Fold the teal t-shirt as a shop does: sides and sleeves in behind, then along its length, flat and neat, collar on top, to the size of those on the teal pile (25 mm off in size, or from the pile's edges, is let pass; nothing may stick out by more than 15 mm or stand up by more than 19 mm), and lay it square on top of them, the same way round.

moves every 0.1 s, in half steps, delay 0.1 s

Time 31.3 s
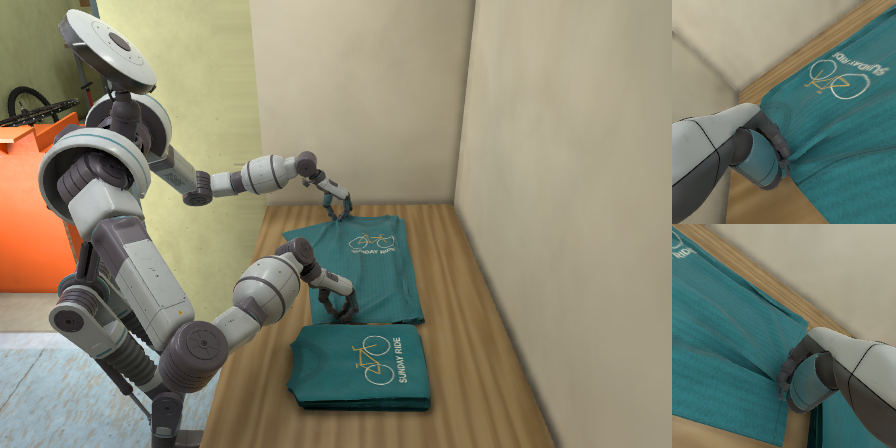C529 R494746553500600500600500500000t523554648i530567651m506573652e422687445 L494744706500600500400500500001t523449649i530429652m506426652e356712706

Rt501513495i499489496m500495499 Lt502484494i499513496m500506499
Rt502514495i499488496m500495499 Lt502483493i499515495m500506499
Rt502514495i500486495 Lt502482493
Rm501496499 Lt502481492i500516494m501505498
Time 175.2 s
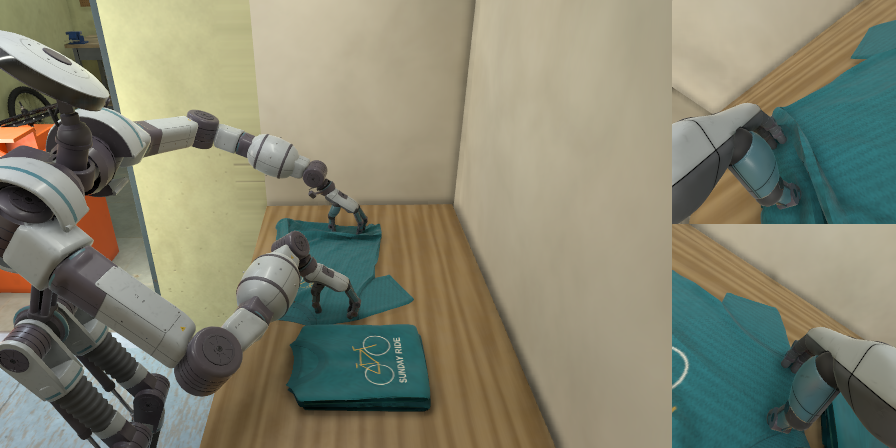C529 R492745558501600500599499487076t521509653i530606655m506607654e427695451 L503744677501600500401501510077t522490653i530393655m506393655e372648693

Rt500500501 L499504487e504494500
Rm500500501
Lm501500500
Lm501501500
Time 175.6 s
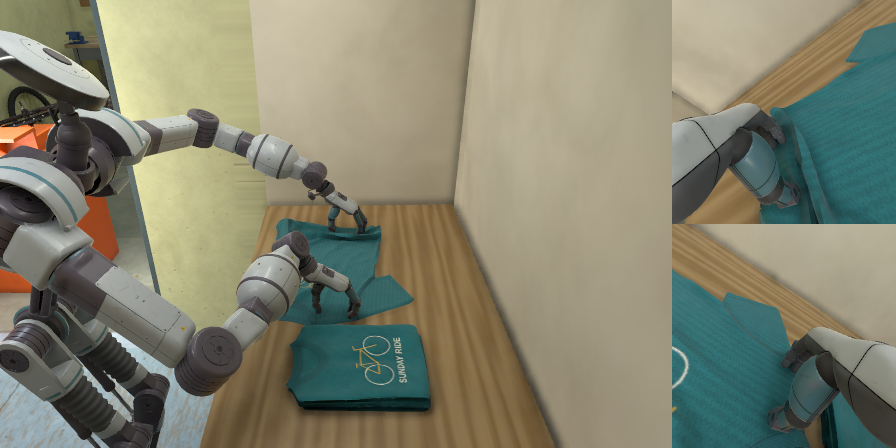C529 R492745558500600500599500487076t521510654i530606655m506607654e427695451 L503744675501600500401501510077t521490654i530393655m506393655e372647693

hold
L500504500t500496500i500503500m500502500
L501504507t500492500i500505500m500503500
L502504516
L503504525i500504500m500503500
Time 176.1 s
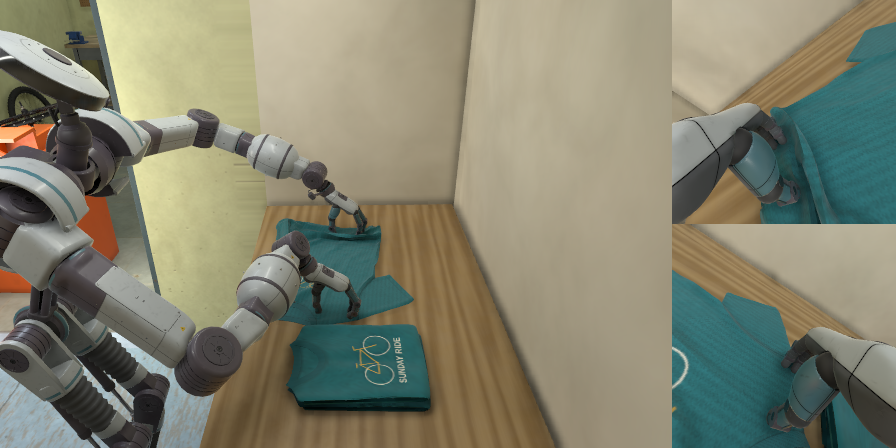C529 R492745558500600500599500487076t522510654i530606655m506607654e427695451 L503744676500600500401500510068t522485654i530397655m506395654e372647693

Rm499499501 L503504529i500503500m499503500
Rt499500499m499499500 L504504534m499503500
L503504536
L504504538m500502500
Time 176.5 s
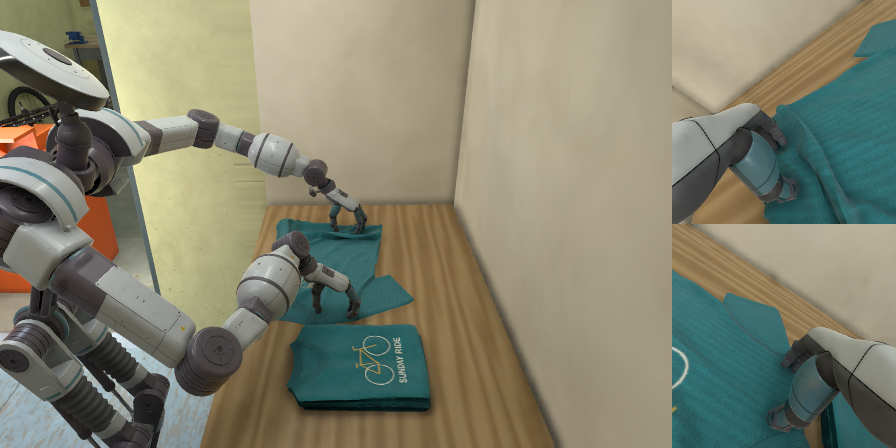C529 R492745558501600500599499487076t521510653i530606655m505606654e427695451 L504744683500600500401500511063t522483654i530400655m506399654e373647693

L504502538i500501500
L505502536
L504504534
Rm500500501 L502504527m500501501
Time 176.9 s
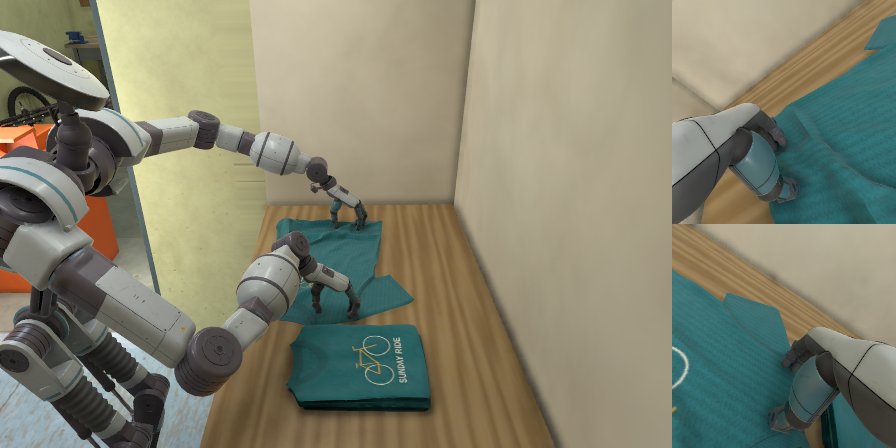C529 R492745558501600500599499487076t521510653i530606655m505606654e427695451 L505744690500600500401500511062t522483654i530400655m506400654e373648692

Rt500500501 L501502524
Rm501501501 L502494516
Rm501501500 L503486510i500501500m500501500
L505478504
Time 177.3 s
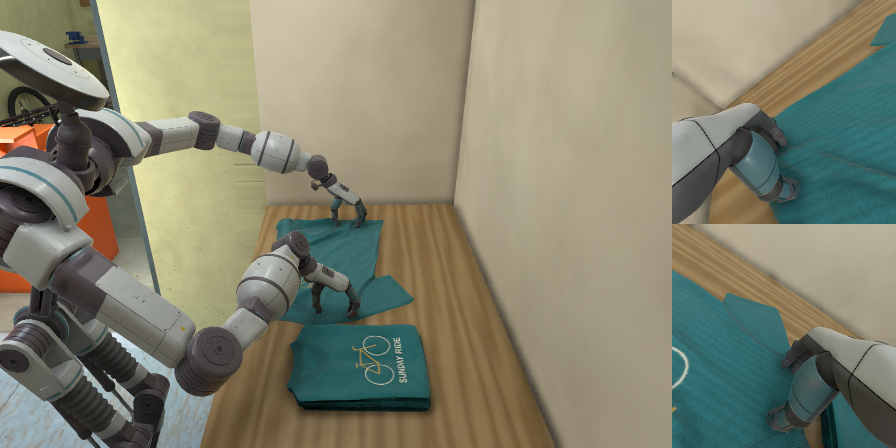C529 R492745558501600500599499487076t521510654i530606655m506606655e427695451 L505742694500600500401500510061t522482654i530401655m506401655e373648692

L507476505t500502500i500499500m500499500
L510482508500498500500t500505500i500496500m500495500
L511490509t500508500i500493500m500492500
L509498504500498500500
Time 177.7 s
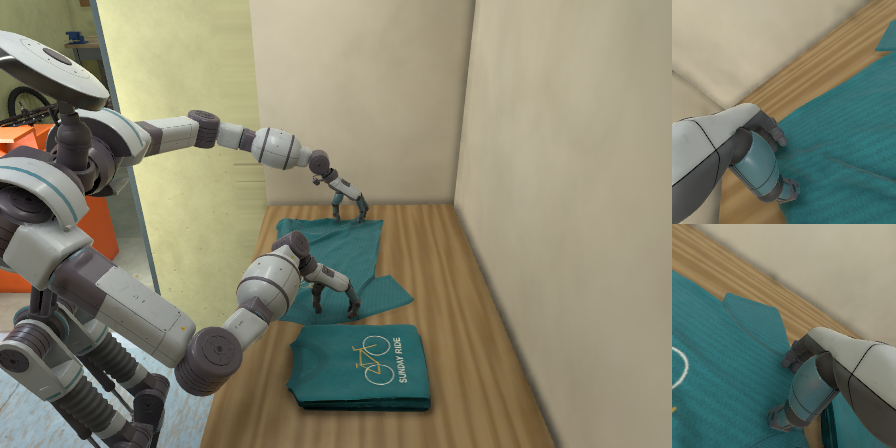C529 R492745558500600500599500487076t521510654i530606655m506606655e427695451 L507738695500600500400500510068t521486654i530398655m506397655e374647692

hold
Rt500499499
R500500500
hold
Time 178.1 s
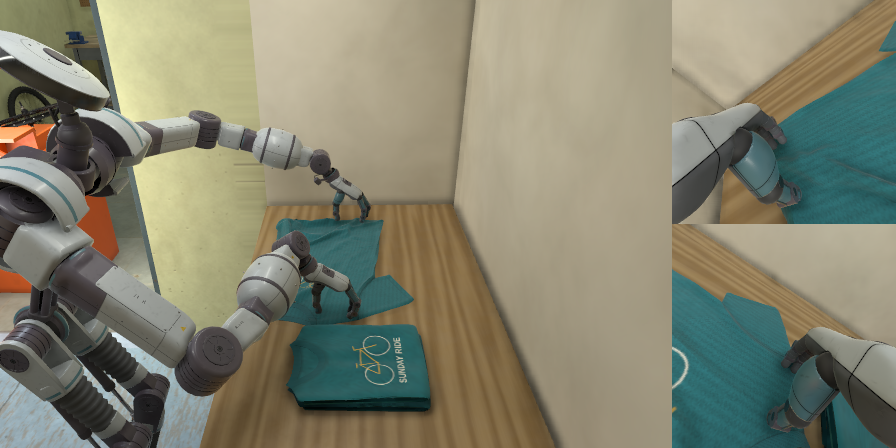C529 R492745558500600500599500487076t521509653i530606655m506606655e427695451 L507738695500600500400500509076t521490654i530394655m506394655e374648692

Rm499501500
hold
Rt500500501
hold
R500502500 L503502503
R500504500t500501500m501500500 L510504508500498500500
R500506500 L513508512500496500500
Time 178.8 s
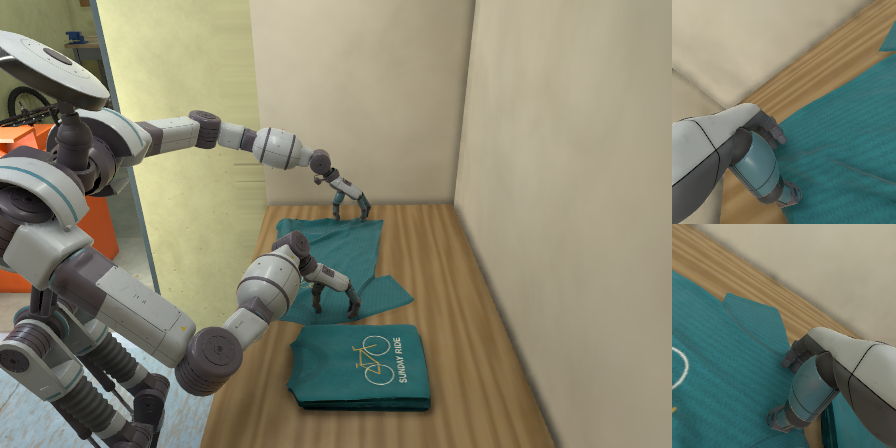C529 R492745558500600500599500487077t521509654i530606655m505607654e427695451 L508739696500600500400500509076t521490654i530394655m506394655e375648691

Ri500499500m500499500 L514510512500494500500
Rt500504500i500497500m500498500 L513514510
Rt500507500i500495500m500497500 L510518508
Rt500506500 L504520506502498501500
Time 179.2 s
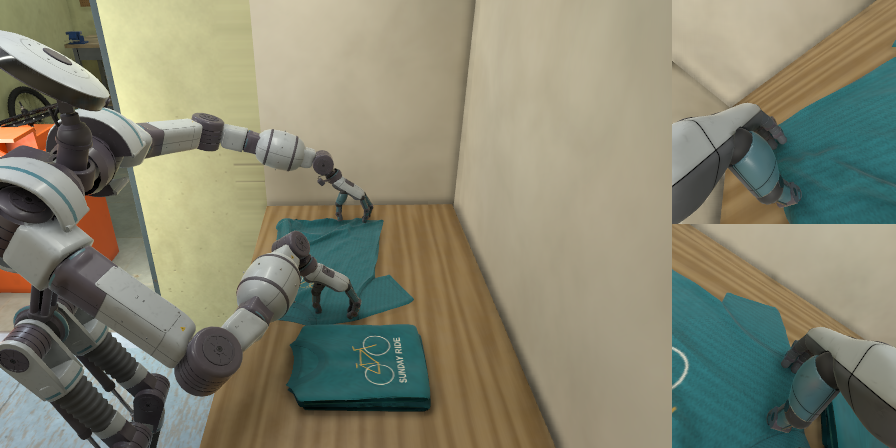C529 R492745558500600500599500487075t521510653i530604655m506606654e427695451 L510741698500600500400500506076t521490654i530394655m506394655e378650690

Rt500504500m500497500 L501518503
Rm500497500 L502512501500500500500
hold
Li500499500
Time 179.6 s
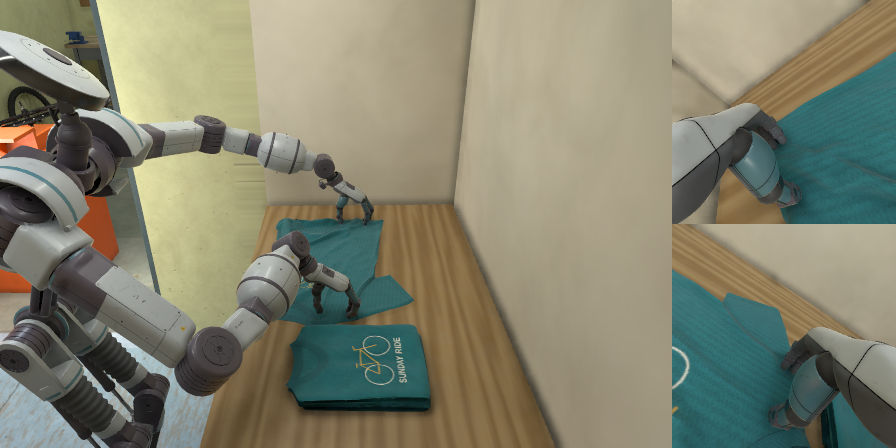C529 R492745558500600500599500487068t521513653i530601655m506603654e427695451 L511744699500600500400500505076t521490654i530394655m506394654e379652689

R500504500t500501500
Lt500497500i500503500m500503500
Rt501500500i500501500 L500504500t500494500i500504500m500502500
Rt500499500m500500501 Lt501482499i499511500m500506500
Rt500500499i499500500 L500504500t501472496i499518498m500510498
Rt500501500 Lt502470495i500520497m500512498
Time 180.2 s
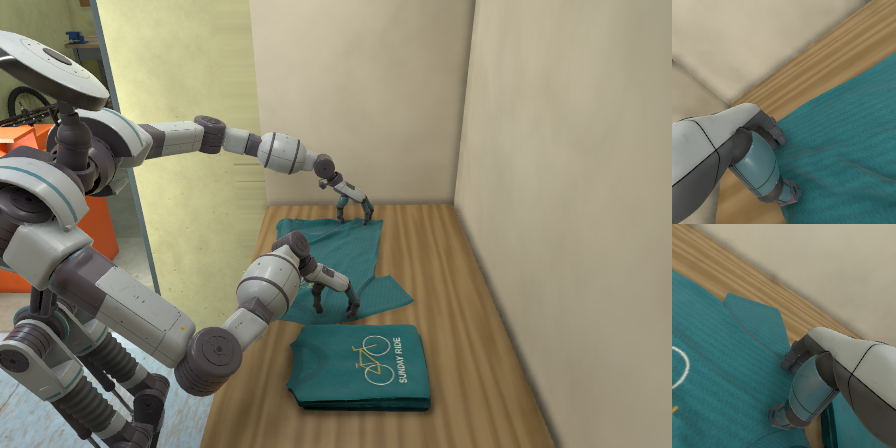C529 R492745558500600500599500487068t521513653i530602655m506602654e427695451 L511744698500600500400500505061t522481653i530400655m506398654e379652689

Rt500509500i500494500m500497500 Lt501480496i500517497m500512498
Rt501517499i500489499m500494499 Lt500495499i500508499m500509500
Rt501521498i500487499m500493499 Lt499504502i500502501m500506501
Rt502525495i500484497m500490498 Lt499508502i500497501m500502501
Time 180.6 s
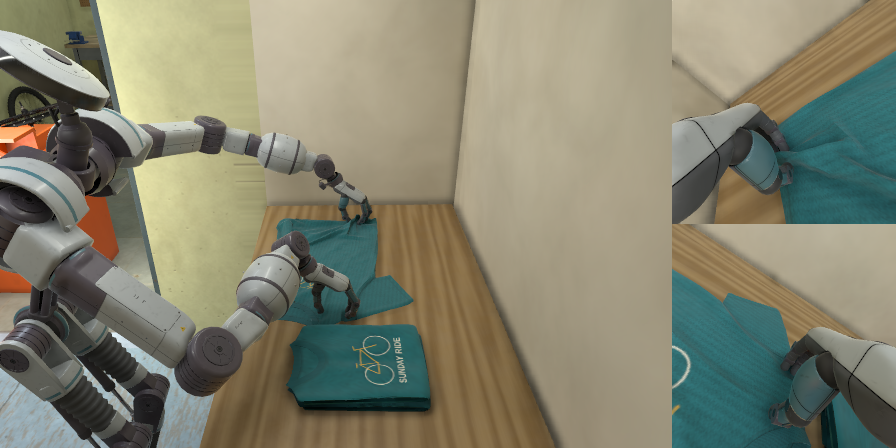C529 R492745558501600500599499487053t522523653i530594654m506599654e427695451 L511744698500600500400500505022t523458649i529419652m506412653e379652689

Rt501515497i500489498m500491499 Lt499513503i500492502m500496501
Rt500505500i500494500 Lt499517502i500487502m500492501
Rt499496502i500500501m500497501 Lt499516502i500487502m500491501
Rt499494502m500498501 Lt499514501i500488501m500492501
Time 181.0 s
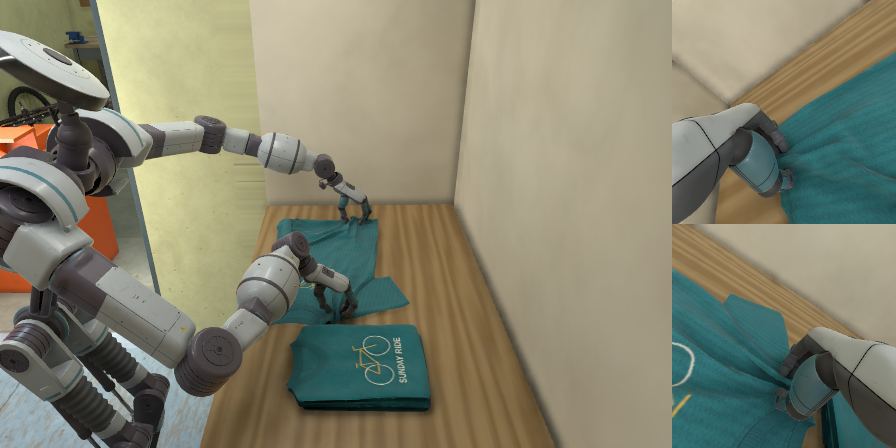C529 R492746558500600500599500487026t523539650i530583653m506589653e427695451 L511744698500600500400500505043t522473653i529410654m506408654e379651689

Rm500498501 Lt500509500i501491500m500494500
Rt499496502 Lt500504500i501493500
Rt499496501i500501501 Lt500498500i501497500m500498500
Rt500496501i500502501 Lt500495500i500504500m500504500
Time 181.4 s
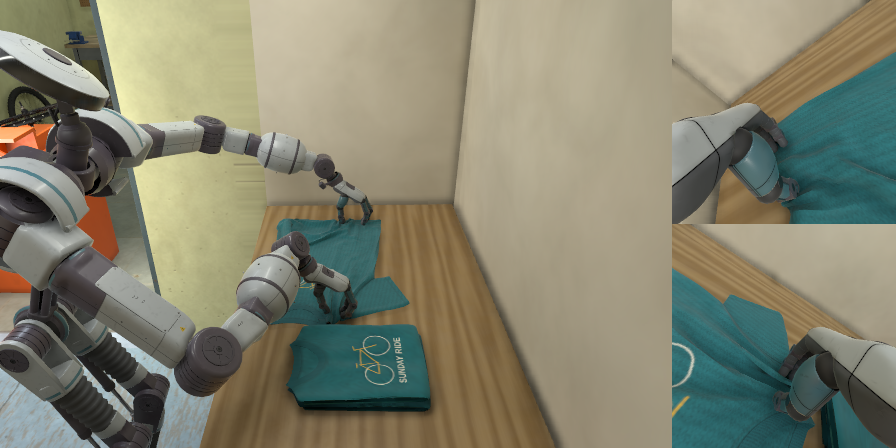C529 R492745558501600500599499487030t522535652i530583653m506587654e427695450 L511744699500600500400500505061t521483653i530401655m506401654e379651689

Rt500493501i500505501m500503501
Rt500490501i500508501m500506501 Li500505500
Rt500490500i500508500m500506500 Lt501495500m500501500
Rt499490500i500507500m500506500 Lt501487498i500507499m500503499
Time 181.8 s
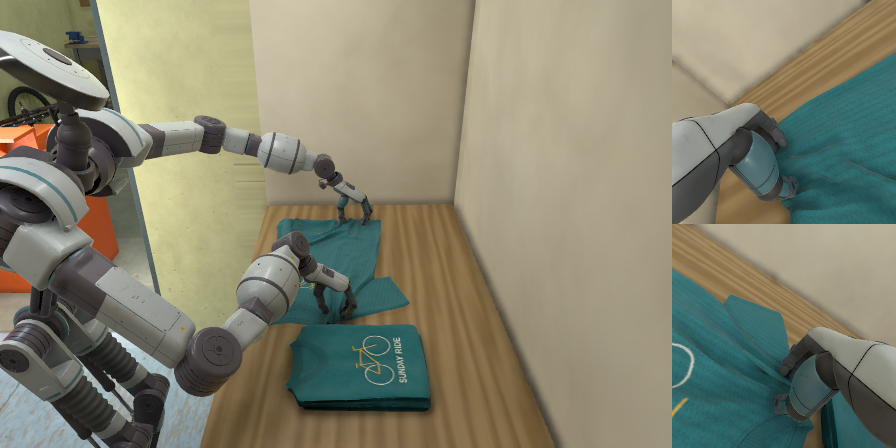C529 R492745558500600500599500487041t522529653i530589655m506590654e427695450 L511744698500600500400500505053t521479653i530405655m506405654e379652689

Rt499492500i500505499m500505500 Lt502479496i499512498m500505499
Ri500504500 Lt501484497m500506499
Rt500498501 Lt500494499i500506499m500504500
Rt500503500i500497500m500497500 Lt499501501i500502500m500504500
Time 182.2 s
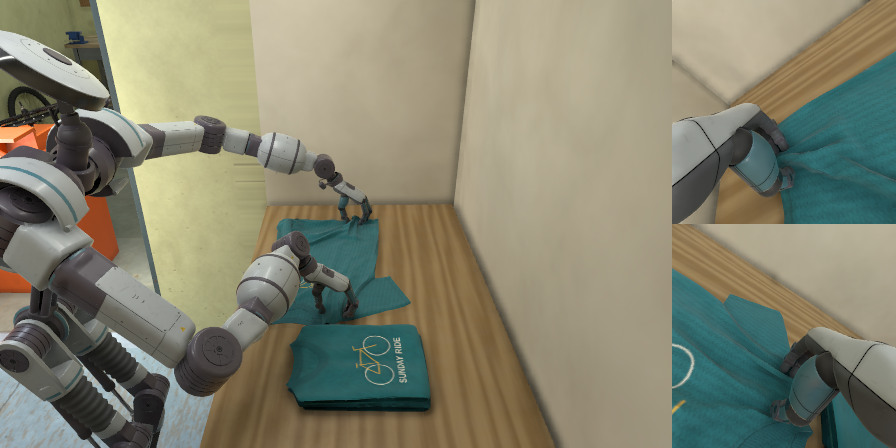C529 R492745558500600500599500487054t521521653i530595654m506595654e427695450 L511744698500600500400500505027t523460650i529415653m506410653e379652689

Rt500504500i500496500m500496500 Lt499504502i500499501m500502501
Ri500495500 Lt499505502
Rt501506500m500499500
Rt502516498i500492499m500497500 Lm500501501
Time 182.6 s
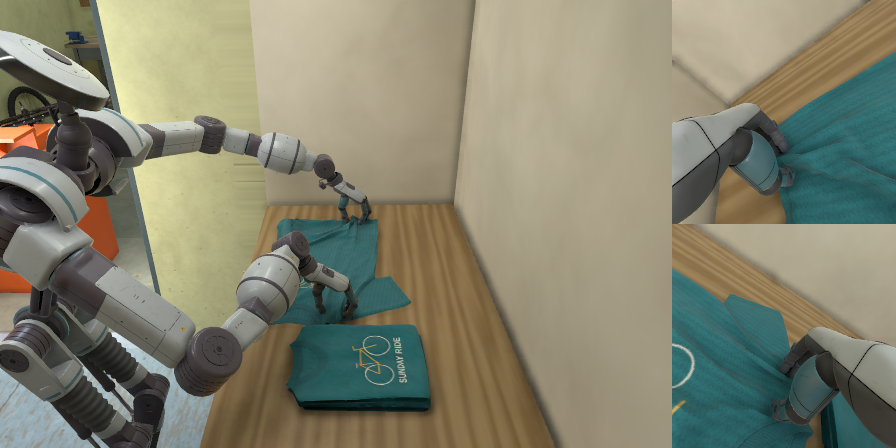C529 R492745558500600500599500487048t521523653i530592654m506591654e427695451 L511744698500600500400500505030t522464652i529415654m506412654e379652689

Rt502525495i500486497m500493498 Lt500502501
Rt502528493i500483496m500490498 Li500499501m500501500
Ri500487497m500491498 Lt500504501i500498501
Rt501509498i500492499m500493500 Lt500503500i500499501m500502500
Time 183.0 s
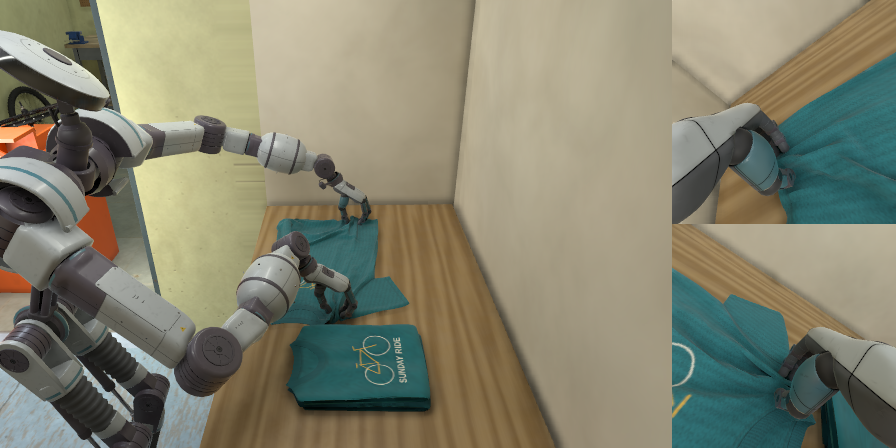C529 R492746558500600500599500487012t523548648i530577652m506584652e427695451 L511744698500600500400500505031t522466653i529415654m506413654e379651689

Rt500502500i500496500 Lt499500500m499500500
Rt499497502i500499501 Lt500495499i500502500m500501500
Rt499495503i500501501m500499501 Lt501491498i500504499m500502499
Rt499494503 Lt501488497i500507498m500504499
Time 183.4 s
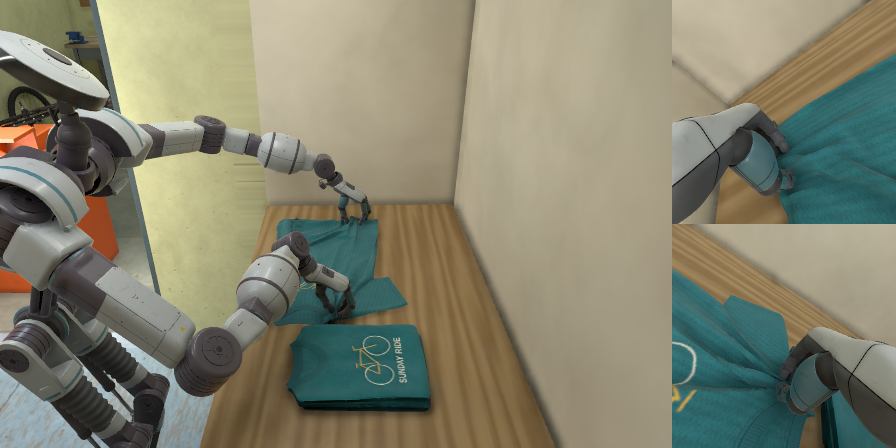C529 R492746558500600500599500487006t523550649i530574652m506579653e427695450 L511744698500600500400500505030t521465653i529415655m506414654e379651689

Rt499493502i500503501m500500501 Lt502481495i500512497m500506498
Rt499491503i500504502m500501501 Lt502478493i500514496m500508498
R500500500t499495502i500505502m500502501 L500500500t502481493i500513496m501507498
Rt500504500i500499500m500499500 L500496500t501487495i500510497m500506499
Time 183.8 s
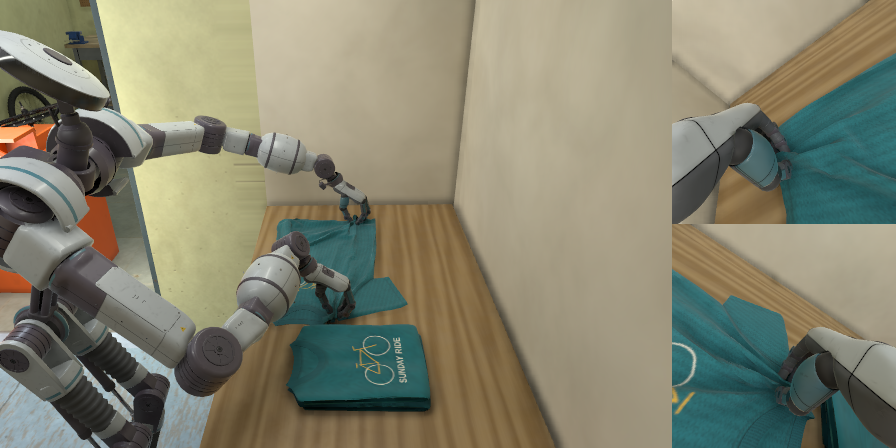C529 R492745558501600500599500487016t522542652i530578654m506579654e427695450 L511744698500600500400500505003t523447648i529426652m506421652e379652689

R500500500t501516495i500491497m500495498 Lt501488496i500511497m500505499
Rt503526490i500483494m500491497 Lt501487495m500504499
Rt503523491i500485495m500492497 Lt501486495i500513496m500505499
Rt502517493 Lt501485494i500514495m500505499
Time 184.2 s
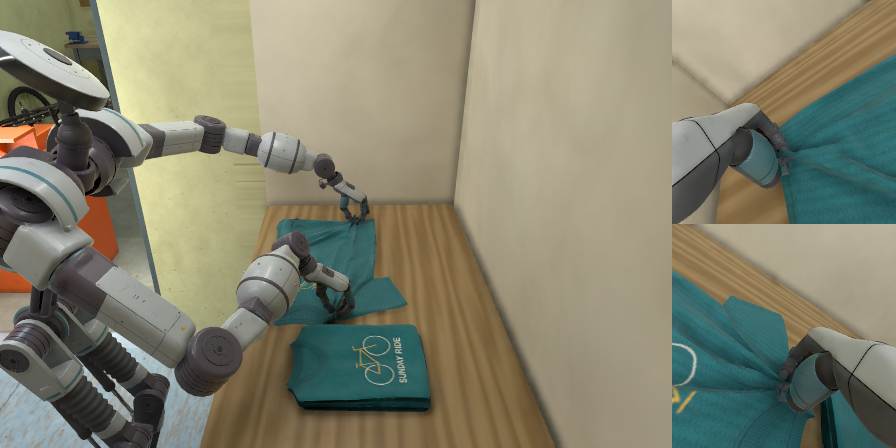C529 R492745558500600500599500487001t523552649i530573652m506575652e427695450 L511744698500600500400500505000t523446648i530426653m506425651e379651689

Rt502517493i499487496
Rt502518492m500494498 Lt501484494i499515495m500505499
Ri499486495
Rt502519492m500493498 Li499516495
Ri500485494 Lt501483492i500517494m501505498
Lt501482492i500518494m501506498
Rt502520492m501493498
hold
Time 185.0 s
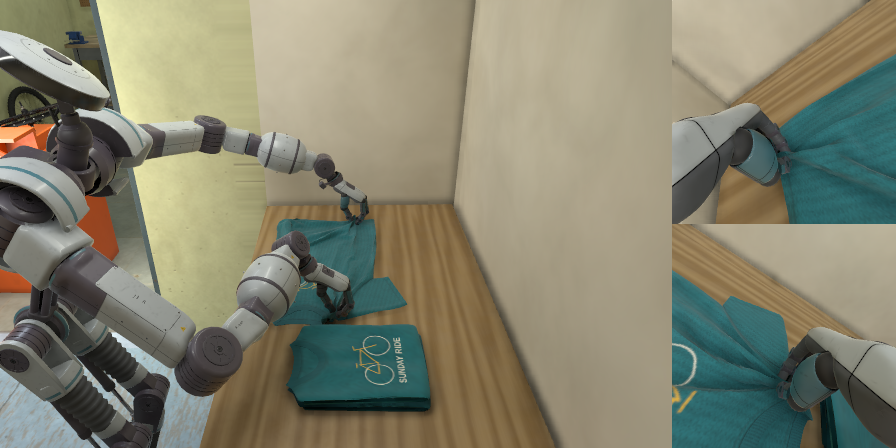C529 R492745558500600500599500487000t522553650i529573653m506574653e427695451 L511744698500600500400500505000t524446650i530426654m506429652e379651689

Lt501481492
Rt502520491i500484494 Li499518493
R500498500m500492497 L501496503m500506498
R499484504501500498500 L500484506500500496500
R496468509500498496500t502521491 L498468510500500494500t501480491
R496458511499498493500i499483494 L497460512500500494500
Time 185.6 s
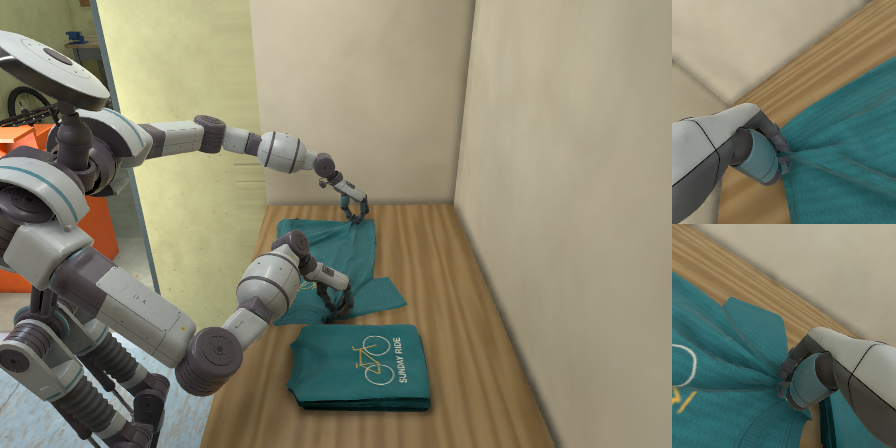C529 R492743558501600500599499487000t523553650i530573653m506573654e428694451 L511741699502600500400502505000t524446650i530426654m506429653e377650690

R496456511499498493500e514482503 L497456512499500493500i499519493
R497454512499498493500e516480504 L498454514499500493500
R499448513499496491500m501492497e515480506 L501450513499500491500
R497446514499496491500t503522491e513482505 L498446514499500491500
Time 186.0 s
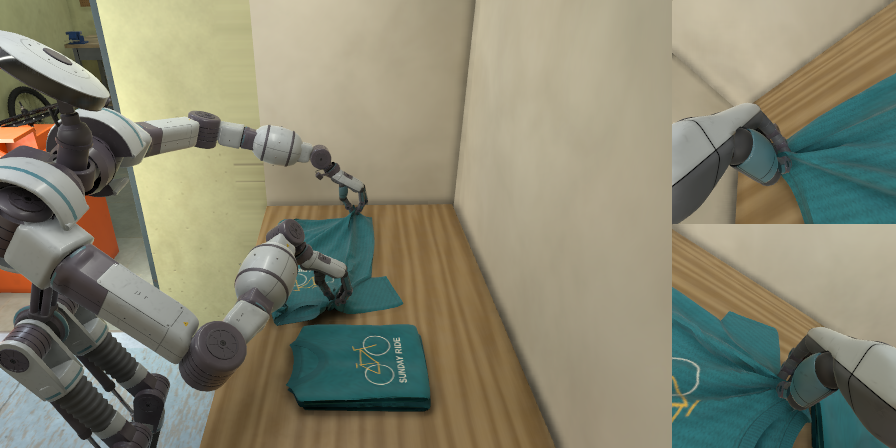C529 R491733561507600499599493489000t522553651i529573654m506573654e431691452 L511731702507600500400507505000t524446650i530426654m506429653e373646693

R498442510499496491500e516478504 L497442512499500491500
R496438509499496491500i500482493e516476502 L498438510500500489500
R496434505498498488500m500491496e516476502 L500436506498500488500
R499430504498498488500e516474502 L500432504498500488500
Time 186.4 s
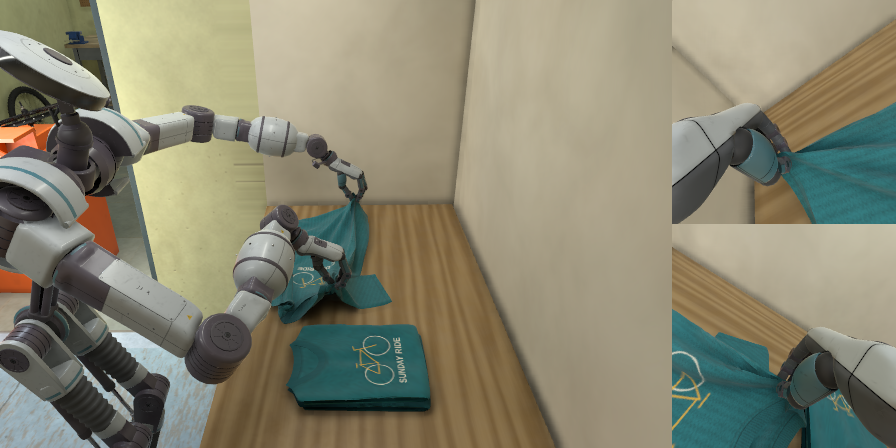C529 R491719563515599499599485492000t522553651i529573654m506573654e434685452 L511718704515599500401515505000t524446650i530426654m506429653e367641695

R500430500497498490500e517472500 L499430502498500488500
R503426499500500489500e519468501 L500426500500500489500
R501426498500500489500t503522490e518468503 L503424499499500491500
R503422499498500488500e517466505 L504422500498500488500
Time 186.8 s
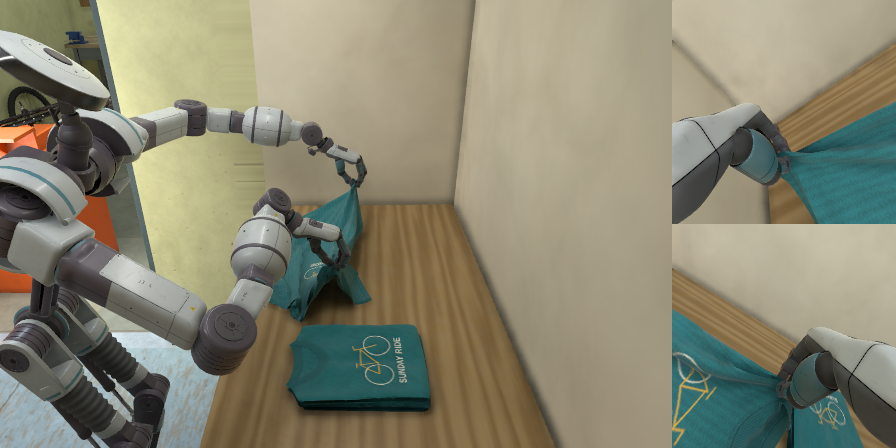C529 R491704563523597499597477493000t522553651i529573654m506572654e438679452 L511702705523597499403523505000t524446650i530426654m506429653e362636698

R504420500498500488500e519464506 L506420500498500488500
R506420500498500488500e519462506 L506420500498500488500
R507422499497500490500e519462506 L507420499498500488500
R509418499498500488500e519458506 L509418499501500487500
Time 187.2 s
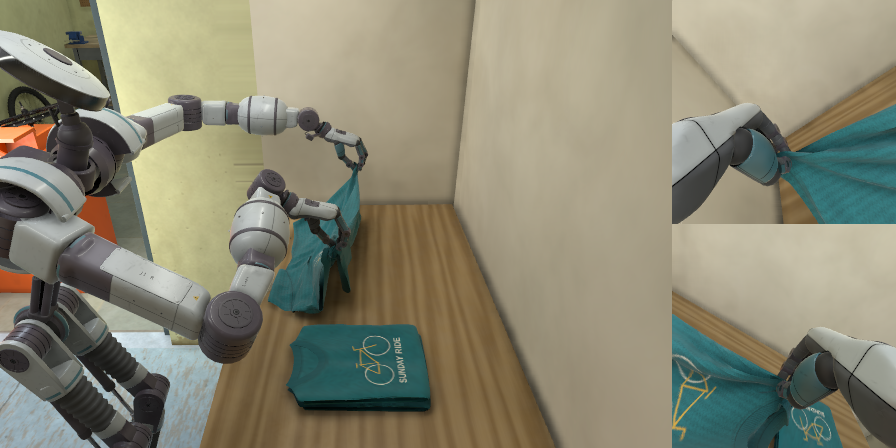C529 R493686563531595498595468494000t522553651i529573654m506572654e442671454 L513685705531595498405531504000t524446650i530426654m506429653e358632699

R509418499500500489500e517458505 L510420497500500489500
R509418499500500489500e517456505 L509418499498500488500
R509418499498500488500e517456505 L509420499498500488500
R509422499498500488500e515458506 L509424499500500489500
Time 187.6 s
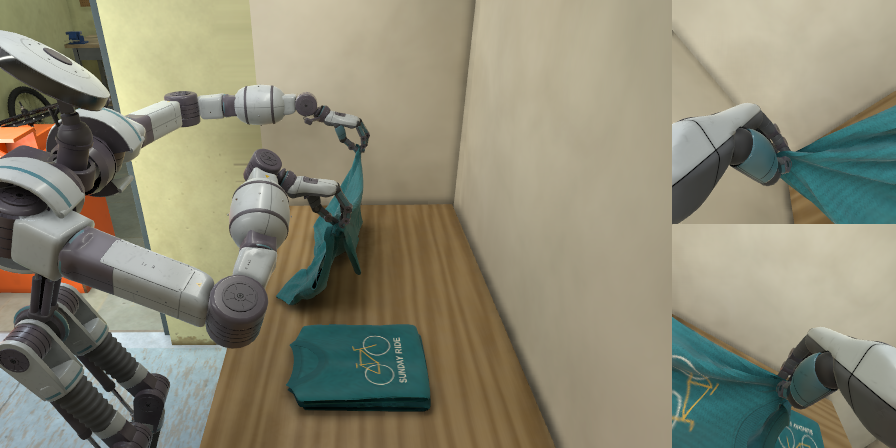C529 R495668563539592497592461494000t522553651i529573654m506572654e446661455 L515667705539592498408539504000t524446650i530426654m506429653e356630699

R510422497500500489500e515458506 L512422498500500489500
R512424496499500491500e513456505 L514424497499500491500
R514428497499500493500e512458507 L515426495499500493500
R516426498501500492500e510456506 L516426498500500494500
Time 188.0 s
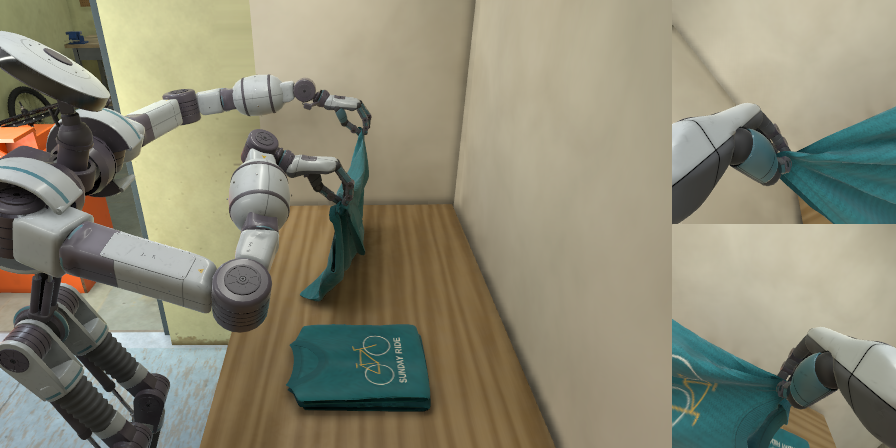C529 R498651562546589497589454494000t522553651i529573654m506572654e449652456 L518650704546589497411546504000t524446650i530426654m506429653e358628699

R514432497501500492500e509460504 L515432500501500492500
R514432497499500493500e509460506 L515432500499500491500
R514434497499500493500e509462506 L514436497499500493500
R516440498500500494500e507464505 L516440498500500494500
